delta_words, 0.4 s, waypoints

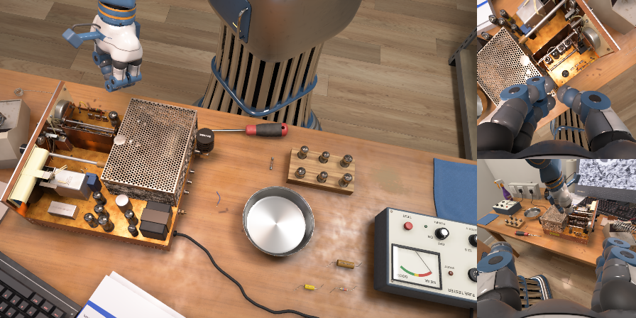R -230 474 741, 25 39 -89, -97 16 -21, 115, tips 0 -72 116, 15 70 117, -15 70 117. L -193 579 458, -20 93 -32, -70 9 71, 2, tips 0 12 114, 15 -12 116, -15 -12 116. Camera 787, 7 89 45, 100 -7 0

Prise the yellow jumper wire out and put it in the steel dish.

R right 0 L left 56 down 60 away 40 tipaway 4 ccw 5 tipright 5 open 6t500504502i500498501m500498501
